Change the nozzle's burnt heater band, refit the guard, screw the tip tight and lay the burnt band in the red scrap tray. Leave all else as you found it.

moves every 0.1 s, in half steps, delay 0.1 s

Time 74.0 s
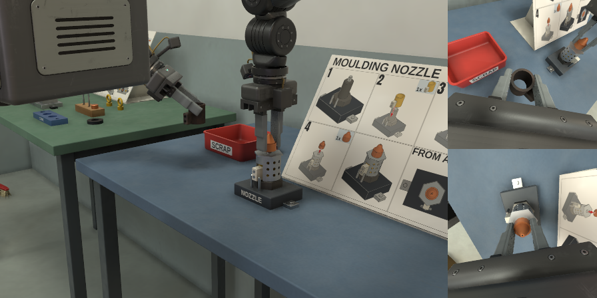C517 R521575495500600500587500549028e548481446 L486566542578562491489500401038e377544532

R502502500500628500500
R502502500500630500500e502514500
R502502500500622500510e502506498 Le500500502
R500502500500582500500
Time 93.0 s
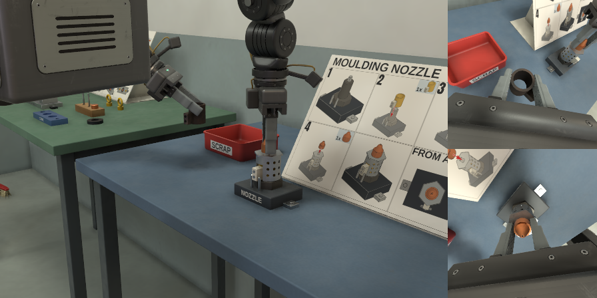C517 R521576495500600500488500401029e543471449 L486566541578562491489500401038e377544532

R498500500500630500500
R500500500500628500500
R500500502500628500500
R500500502500628500500
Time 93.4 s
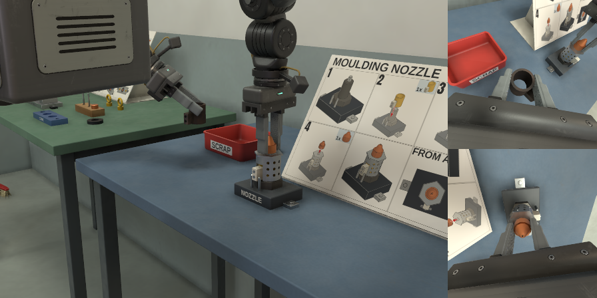C517 R521577494500600500418500443029e546478447 L486566541578562491489500401038e377544532

R500500502502628500500
R500500502502630500500e510524495
R500500502500628500500e502508498
R500500502500628500500
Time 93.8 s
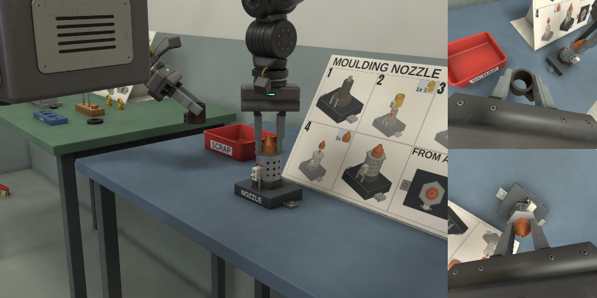C517 R521577494500600500406500533029e548482446 L486566541578562491489500401038e377544532

R500500502500628500500e500500498
R500500502500628500500e500500502
R502500502500628500500e500496502
R502500502500630500500e500502500 Le500500498
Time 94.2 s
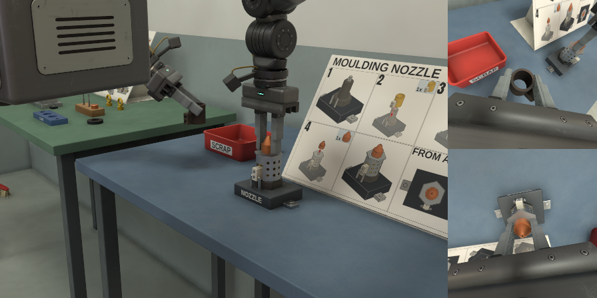C517 R521577495500600500451500587029e548483446 L486566541578562491489500401038e377544532

R502500502500628500500e500498502
R502500500500628500500e500494502
R502500500500626498500e498498504
R502500500500628498500e498500502
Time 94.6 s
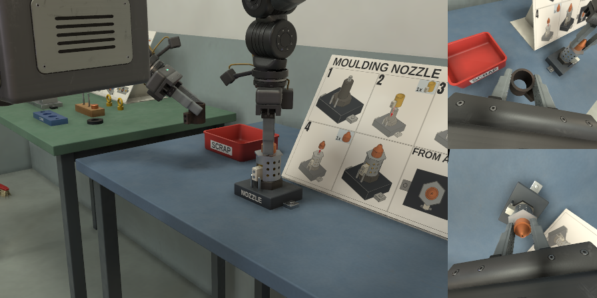C517 R521577495500600500532500595029e548482446 L486566541578562491489500401038e377544532

R502500500500628500500e500502500 Le498500500
R502500500500628500500e500500502
R502500500500628500500e500502502
R502500500500628500500e500500502
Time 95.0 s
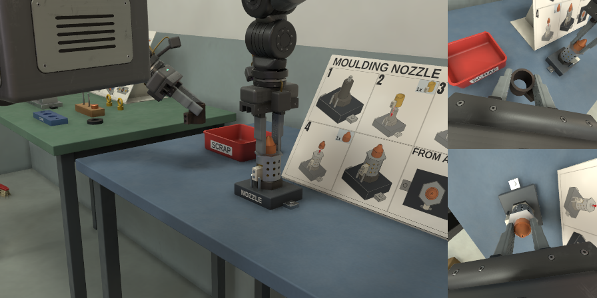C517 R521577495500600500596500529029e548483446 L486566541578562491489500401038e377544532

R500500500500628500500e500502502
R500500500500620500510
R500500500500582500509
R500498500500538500500
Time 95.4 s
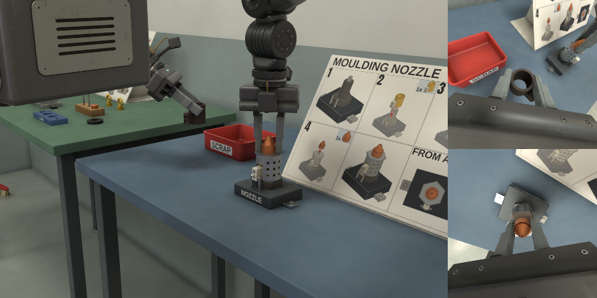C517 R521577495500600500592500461030e548484446 L486566542578562491489500401038e378545533

R500500498
hold
hold
hold
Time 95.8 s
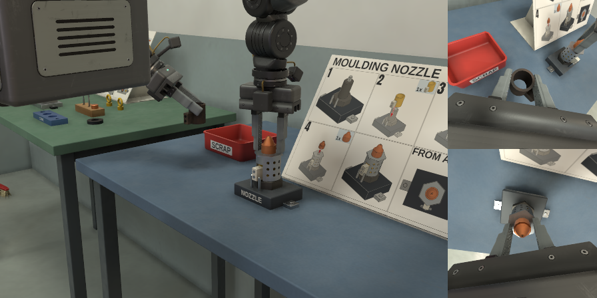C517 R521577495500600500588500453038e548485446 L486566542578562491489500401038e378545533

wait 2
R498500498500454500500e496484504
R500500500500408500500
R500498500500378500500
R500500500500376500500
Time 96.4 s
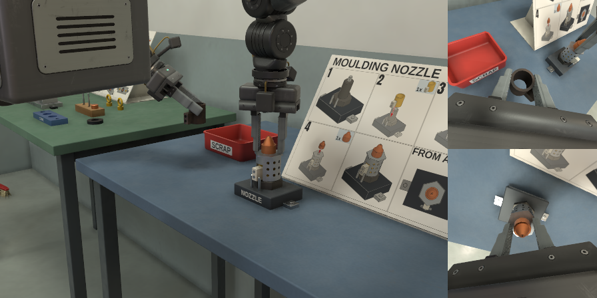C517 R521577495500600500599500488038e547481446 L486566542578562491489500401038e377544532

R500498500500376500500e489464509
R500500500500374500500
R500498500500376500500
R498498498500376500500
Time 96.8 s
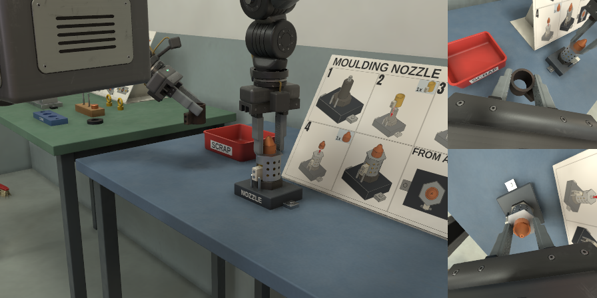C517 R521577495500600500577500564038e545475448 L486566541578562491489500401038e377545532

R500500498500376500500e485466509
R502500498500376500500
R500500500500374500500e488478507
R498498500500374500500
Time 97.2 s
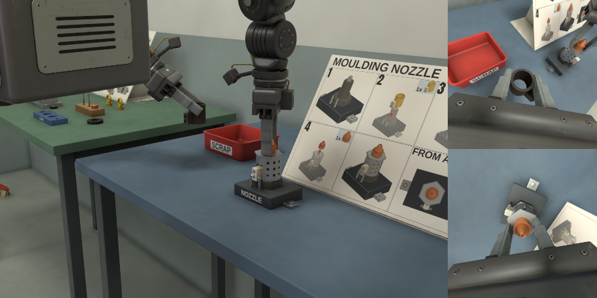C517 R521577495500600500495500600038e542470450 L486566542578562491489500401038e377544532

R500498500500376500500e500500500
R502500500500374500500
R500500500500376500500e504504498
R500500500500374500500e504504498
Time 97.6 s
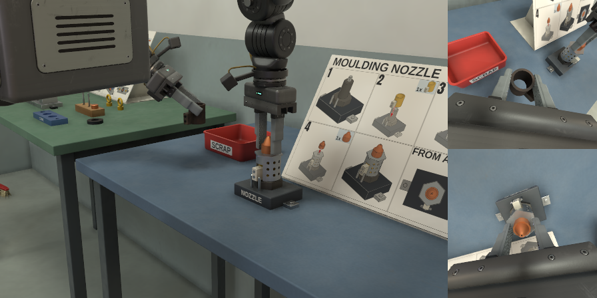C517 R521577495500600500431500572038e542469450 L486566541578562491489500401038e377544532

R500500500500376502500
R500500498500376500500e502498498
R500498500502376500500e502496498
R500500498500374500500e504504498
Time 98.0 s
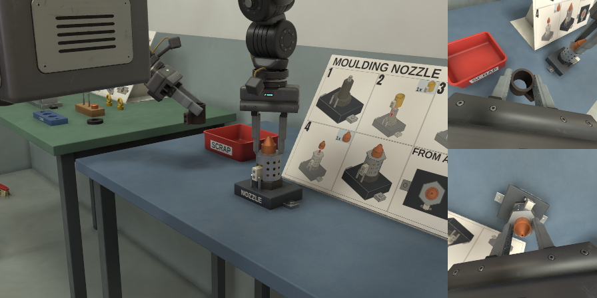C517 R521577495500600500400500500038e542470450 L486566541578562491489500401038e377545532

R502500500500374500500e504502498
R500500500500382500500
R500500500500416500500
R498498498500454500500
